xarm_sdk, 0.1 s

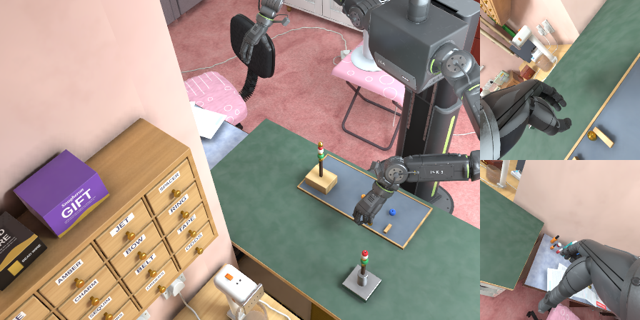R 456 -350 316, 0 0 -100, 100 0 0, 81, tips 13 -10 103, 18 89 104, 3 90 105, -11 90 102, -24 88 86. L 520 303 88, 0 1 -100, -100 0 0, 21, tips 13 -22 104, 20 -56 105, 5 -56 105, -8 -34 55, -18 -33 49. Base. Camera 1162 920 1433, -26 -60 -76, -83 53 -14
right.set_servo_cartesian([455.9, -349.8, 316.1, -179.8, -0.1, 90.1])
right.set_gripper_position(850)
right.move_thumb(12.5, -10.4, 103.3)
right.move_index(17.7, 89.0, 104.3)
right.move_middle(3.3, 89.6, 105.3)
right.move_ring(-10.5, 89.9, 102.2)
right.move_little(-23.7, 87.8, 85.8)
left.set_servo_cartesian([519.5, 302.6, 87.5, -179.7, 0.3, -90.3])
left.set_gripper_position(222)
left.move_thumb(12.9, -22.2, 103.9)
left.move_index(19.8, -55.7, 105.0)
left.move_middle(5.3, -56.0, 105.0)
left.move_ring(-8.1, -33.9, 55.3)
left.move_little(-18.1, -33.3, 49.2)
base.move(0.0, 0.0, 0.0)

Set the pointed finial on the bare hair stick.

right.set_servo_cartesian([455.8, -349.7, 316.2, -179.8, -0.1, 90.0])
left.set_servo_cartesian([489.3, 294.3, 58.0, -180.3, 0.2, -87.8])
left.set_gripper_position(246)
left.move_thumb(12.9, -21.3, 105.1)
left.move_index(19.8, -57.6, 105.2)
left.move_middle(5.3, -57.3, 105.1)
left.move_ring(-8.2, -33.9, 56.2)
left.move_little(-17.2, -33.3, 50.5)
base.move(-0.1, 0.0, 0.0)
